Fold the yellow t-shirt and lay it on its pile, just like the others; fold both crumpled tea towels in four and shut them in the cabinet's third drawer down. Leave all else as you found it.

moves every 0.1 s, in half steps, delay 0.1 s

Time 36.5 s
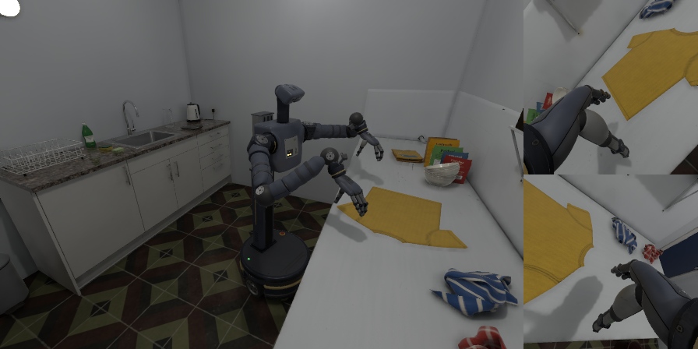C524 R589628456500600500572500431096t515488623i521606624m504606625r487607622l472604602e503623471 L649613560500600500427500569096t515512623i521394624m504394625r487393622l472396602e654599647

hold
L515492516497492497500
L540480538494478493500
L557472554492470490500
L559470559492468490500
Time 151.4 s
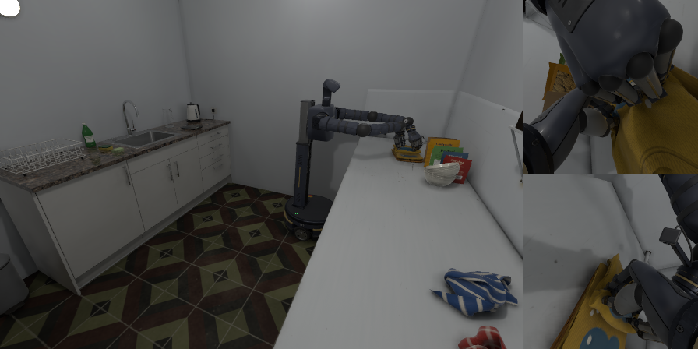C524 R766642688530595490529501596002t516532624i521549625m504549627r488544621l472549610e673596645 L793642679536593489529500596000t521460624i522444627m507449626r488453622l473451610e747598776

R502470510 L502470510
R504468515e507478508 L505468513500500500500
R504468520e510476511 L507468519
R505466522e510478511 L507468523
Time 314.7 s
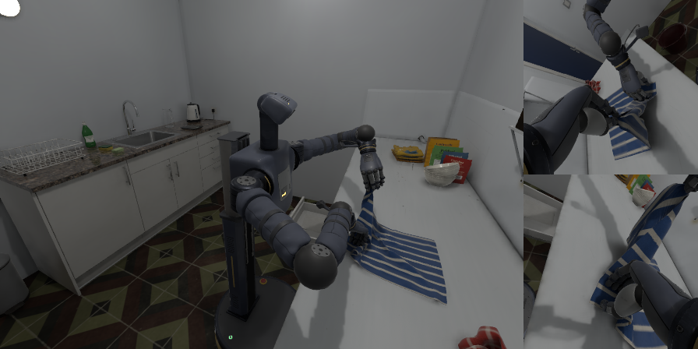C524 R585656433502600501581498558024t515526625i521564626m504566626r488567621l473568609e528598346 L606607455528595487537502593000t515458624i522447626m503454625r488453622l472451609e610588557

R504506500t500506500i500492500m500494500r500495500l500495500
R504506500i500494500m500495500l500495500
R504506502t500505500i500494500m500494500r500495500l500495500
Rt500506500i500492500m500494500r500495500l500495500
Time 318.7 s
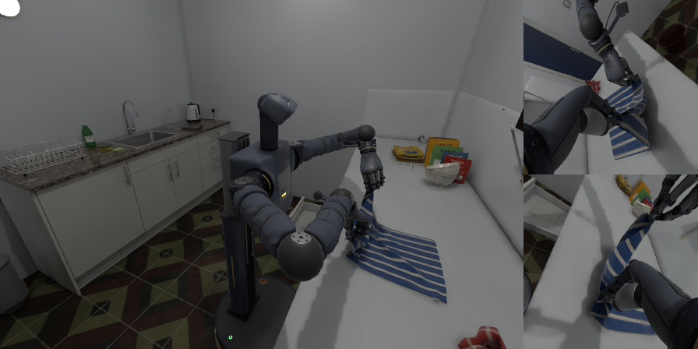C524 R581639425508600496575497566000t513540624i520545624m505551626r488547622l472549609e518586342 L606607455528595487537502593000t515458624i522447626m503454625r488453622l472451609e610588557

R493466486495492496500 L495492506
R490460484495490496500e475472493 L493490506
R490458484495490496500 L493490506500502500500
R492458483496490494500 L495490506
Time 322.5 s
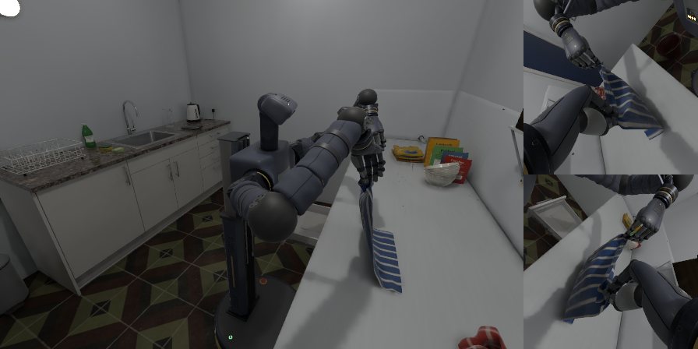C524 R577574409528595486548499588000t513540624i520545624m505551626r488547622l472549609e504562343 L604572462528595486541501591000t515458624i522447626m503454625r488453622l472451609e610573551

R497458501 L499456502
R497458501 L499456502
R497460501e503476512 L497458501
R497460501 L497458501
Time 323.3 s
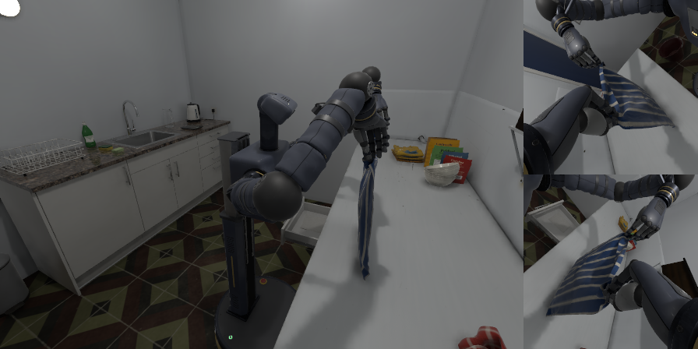C524 R576555409528595486548499588000t513540624i520545624m505551626r488547622l472549609e508553348 L603552463527595486541501591000t515458624i522447626m503454625r488453622l472451609e609561543

R497458501 L497456501e491470487
R497462501 L497460501
R497476501 L499474502
hold
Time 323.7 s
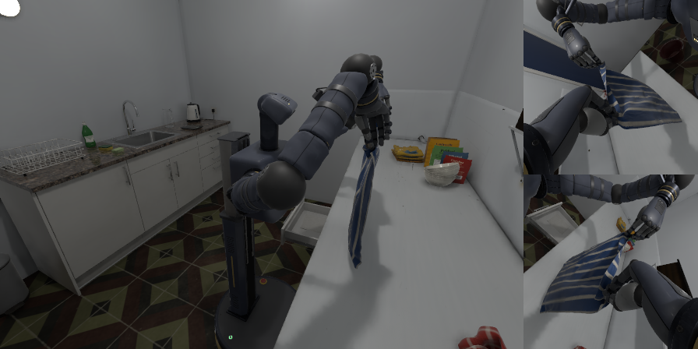C524 R576546409528595486548499588000t513540624i520545624m505551626r488547622l472549609e509549351 L603543463527595486541501591000t515458624i522447626m503454625r488453622l472451609e608556540

hold
hold
hold
hold
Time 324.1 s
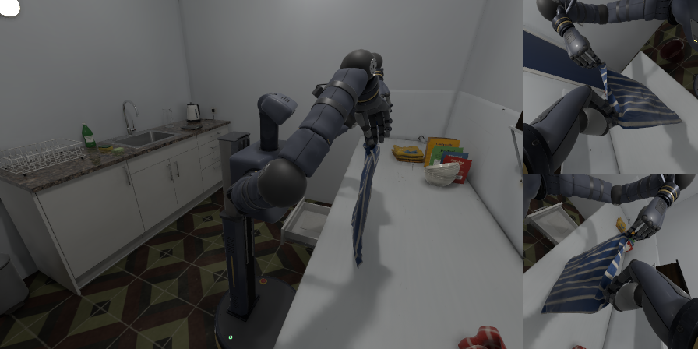C524 R576546409528595486548499588000t513540624i520545624m505551626r488547622l472549609e509549351 L603543463528595486541501591000t515458624i522447626m503454625r488453622l472451609e608556540

hold
hold
hold
hold
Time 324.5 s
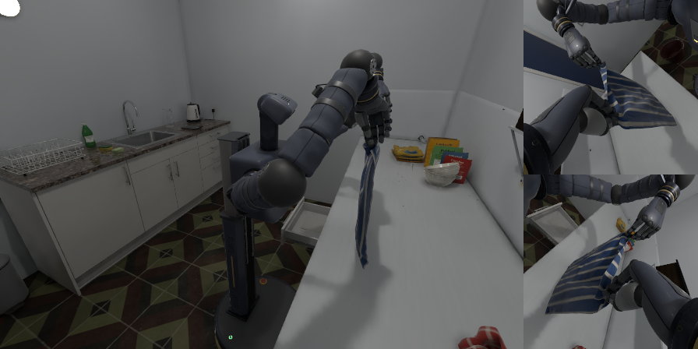C524 R576546409528595486548499588000t513540624i520545624m505551626r488547622l472549609e509549351 L603543463528595486541501591000t515458624i522447626m503454625r488453622l472451609e608556540

hold
hold
hold
hold
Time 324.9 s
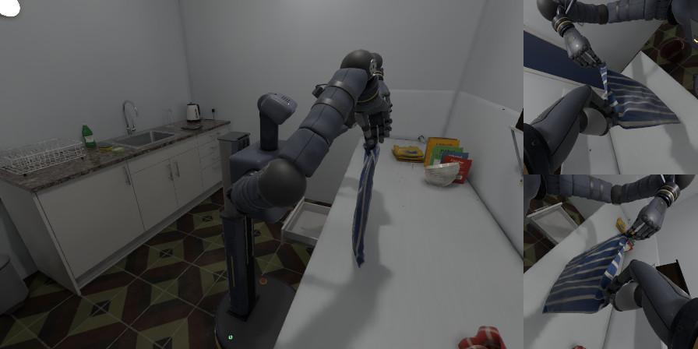C524 R576546409528595486548499588000t513540624i520545624m505551626r488547622l472549609e509549351 L603543463528595486541501591000t515458624i522447626m503454625r488453622l472451609e608556540

hold
hold
hold
hold
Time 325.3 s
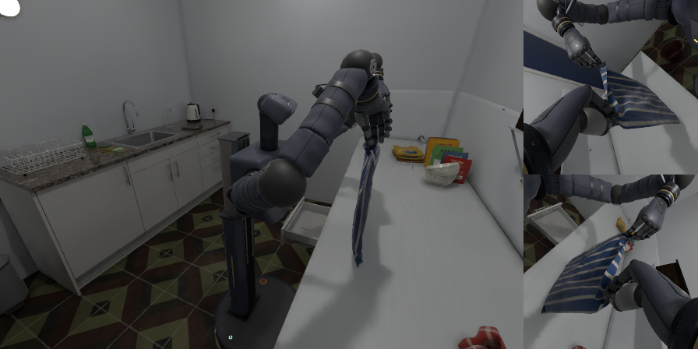C524 R576546409528595486548499588000t513540624i520545624m505551626r488547622l472549609e509549351 L603543463528595486541501591000t515458624i522447626m503454625r488453622l472451609e608556540

hold
hold
hold
hold
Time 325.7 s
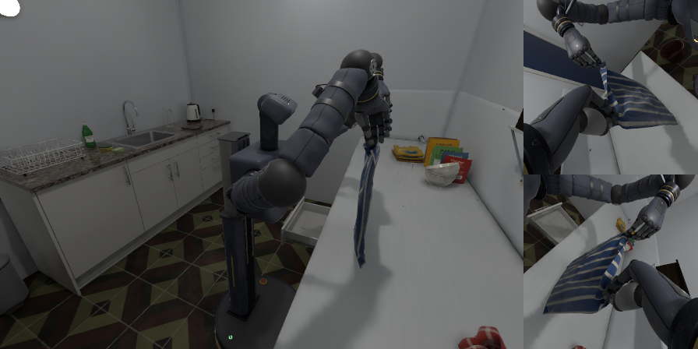C524 R576546409528595486548499588000t513540624i520545624m505551626r488547622l472549609e509549351 L603543463528595486541501591000t515458624i522447626m503454625r488453622l472451609e608556540

hold
hold
hold
hold
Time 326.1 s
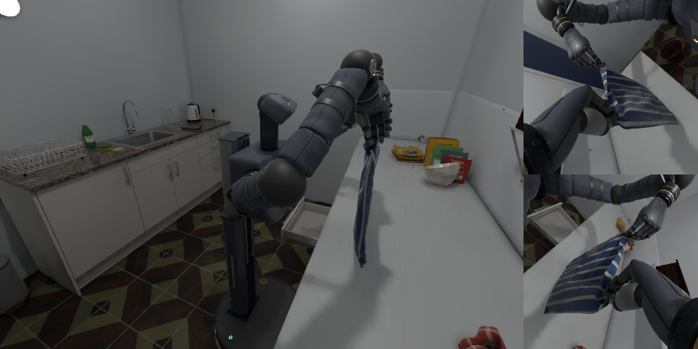C524 R576546409528595486548499588000t513540624i520545624m505551626r488547622l472549609e509549351 L603543463528595486541501591000t515458624i522447626m503454625r488453622l472451609e608556540

hold
hold
hold
hold
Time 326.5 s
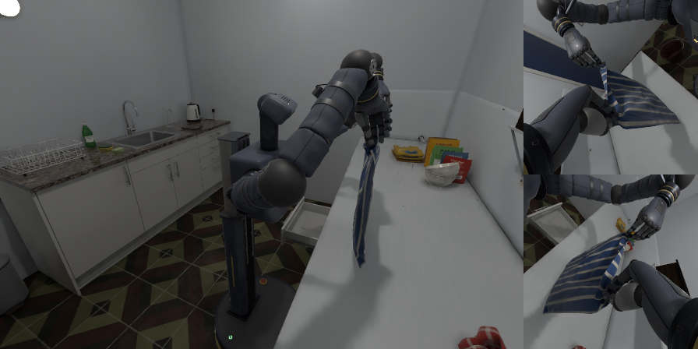C524 R576546409528595486548499588000t513540624i520545624m505551626r488547622l472549609e509549351 L603543463528595486541501591000t515458624i522447626m503454625r488453622l472451609e608556540

hold
hold
hold
hold
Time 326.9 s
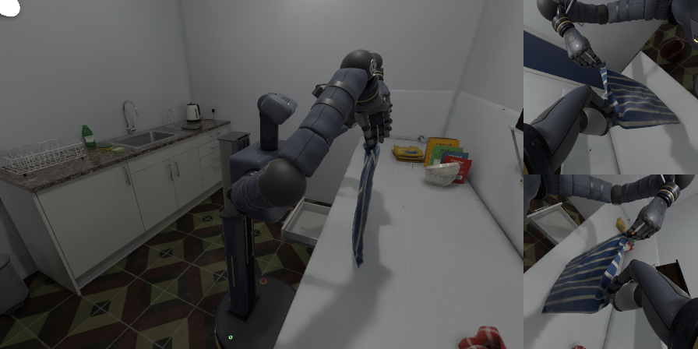C524 R576546409528595486548499588000t513540624i520545624m505551626r488547622l472549609e509549351 L603543463528595486541501591000t515458624i522447626m503454625r488453622l472451609e608556540

hold
hold
hold
hold
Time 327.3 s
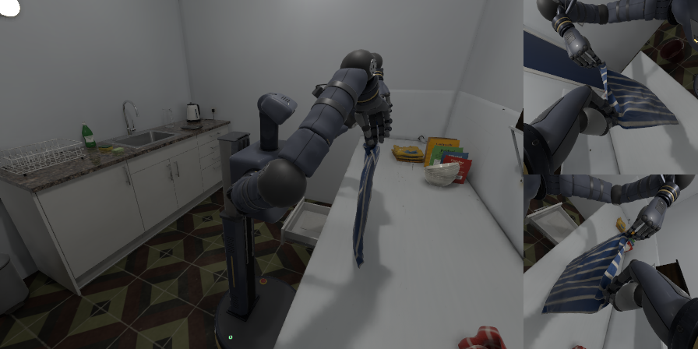C524 R576546409528595486548499588000t513540624i520545624m505551626r488547622l472549609e509549351 L603543463528595486541501591000t515458624i522447626m503454625r488453622l472451609e608556540

hold
hold
hold
hold
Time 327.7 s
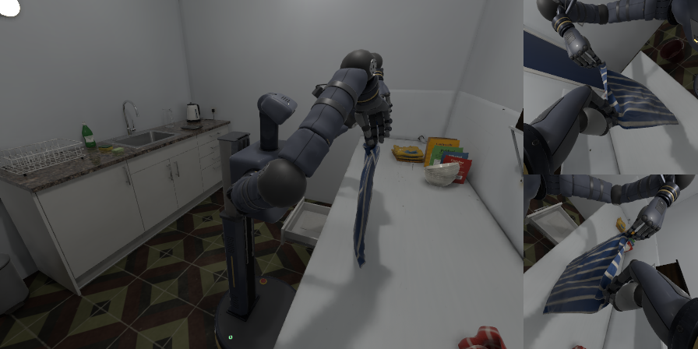C524 R576546409528595486548499588000t513540624i520545624m505551626r488547622l472549609e509549351 L603543463528595486541501591000t515458624i522447626m503454625r488453622l472451609e608556540

hold
R503510499 L503508499
R505522498e494508493 L505516498
R506528496e493510490 L506520496
R506528496e495512491 L506520496
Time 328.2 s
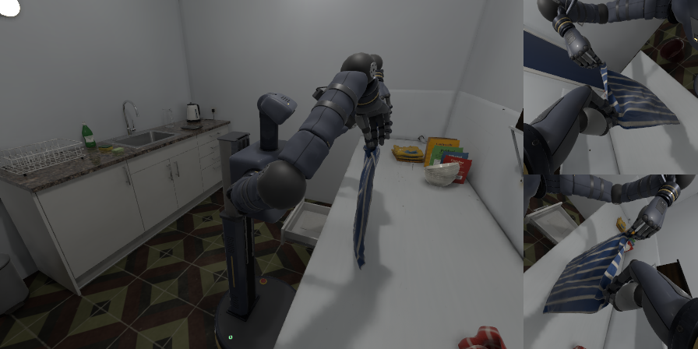C524 R577549408528595486548499588000t513540624i520545624m505551626r488547622l472549609e508551350 L604545463528595486541501591000t515458624i522447626m503454625r488453622l472451609e608558541

R506528496e497514492 L506520496
R506528496e500516491 L505520498
R506526496e500514491 L505520498
R508526497e499512493 L508518497
